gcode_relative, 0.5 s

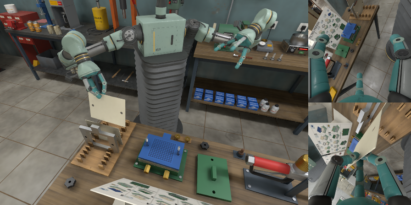R 437 -434 311, 53 22 -82, -72 62 -30, 0, tips 0 -9 147, 6 4 146, -6 4 146. L 434 218 404, 14 -78 -61, -98 -18 0, 142, tips 0 82 147, 71 -41 147, -71 -41 147. Base. Camera 1038 -381 747, -72 24 -66, 32 95 0

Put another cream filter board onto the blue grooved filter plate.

T1 G91 G1 X76.1 Y45.7 Z-11.0 A-15.3 B-12.5 C-3.2 S0.0
T1 M100 (middle) 0.1 -0.2 -0.9
